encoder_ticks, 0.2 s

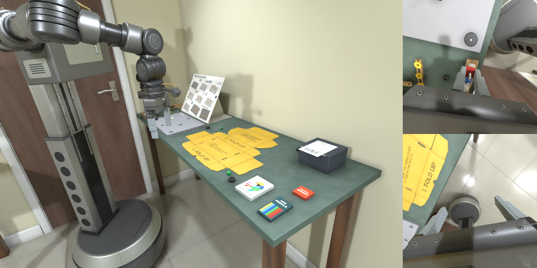R joints 90 26 -107 89 -73 0 153, 552 -212 1000, 0 0 -100, 0 -100 0, 110. L joints 25 90 -91 135 -32 -40 -115, 141 451 896, 0 0 -100, -74 -68 0, 19. Torso joints 876. Base. Camera 890 -866 1261, -26 89 -38, 97 24 -10
3072,2339,834,3060,1214,2052,3794,110,2333,3074,1016,3583,1679,1595,736,19,876,0,0,2048

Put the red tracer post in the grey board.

3072,2338,833,3058,1214,2053,3793,110,2407,2966,1075,3602,1447,1567,946,0,876,0,0,2048
